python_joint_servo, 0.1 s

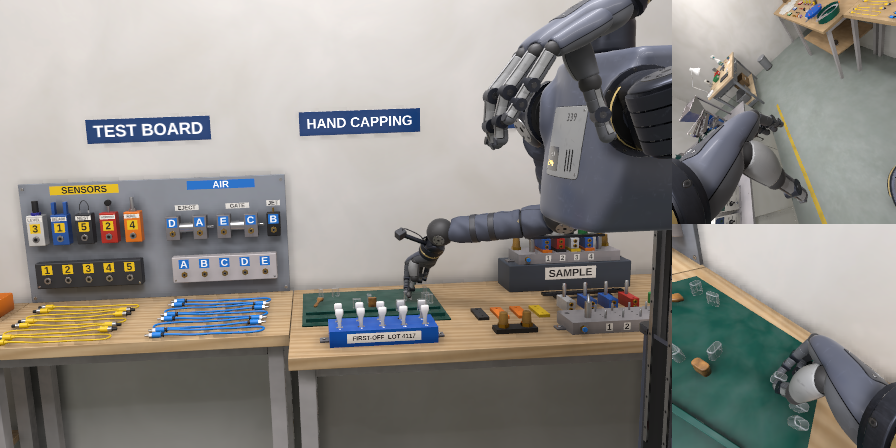R joints -32 34 35 92 15 -53 73, 279 -667 24, 24 3 -97, 12 -99 0, 2, tips 15 33 125, 16 57 126, 6 43 74, -10 40 66, -21 39 59. L joints 68 122 -30 139 112 -73 29, 291 365 485, 0 0 -100, -100 0 0, 96, tips 15 12 123, 21 -106 124, 4 -106 125, -13 -107 122, -28 -104 102. Torso joints 808. Base. Camera 539 986 505, -4 -99 -17, -100 4 -4
right.servo_j([-0.564, 0.592, 0.604, 1.606, 0.257, -0.920, 1.269])
right.gripper.move(0.002)
right.move_thumb(0.015, 0.033, 0.125)
right.move_index(0.016, 0.057, 0.126)
right.move_middle(0.006, 0.043, 0.074)
right.move_ring(-0.010, 0.040, 0.066)
right.move_little(-0.021, 0.039, 0.059)
left.servo_j([1.188, 2.128, -0.519, 2.426, 1.959, -1.282, 0.510])
left.gripper.move(0.096)
left.move_thumb(0.015, 0.012, 0.123)
left.move_index(0.021, -0.106, 0.124)
left.move_middle(0.004, -0.106, 0.125)
left.move_ring(-0.013, -0.107, 0.122)
left.move_little(-0.028, -0.104, 0.102)
torso.move(0.808)
base.move(0.000, 0.000, 0.000)

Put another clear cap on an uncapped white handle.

right.servo_j([-0.573, 0.598, 0.605, 1.614, 0.261, -0.924, 1.275])
right.gripper.move(0.000)
right.move_thumb(0.016, 0.043, 0.122)
right.move_index(0.017, 0.049, 0.123)
right.move_middle(0.007, 0.043, 0.071)
right.move_ring(-0.010, 0.040, 0.063)
right.move_little(-0.021, 0.039, 0.057)
left.servo_j([1.189, 2.129, -0.519, 2.425, 1.960, -1.283, 0.510])
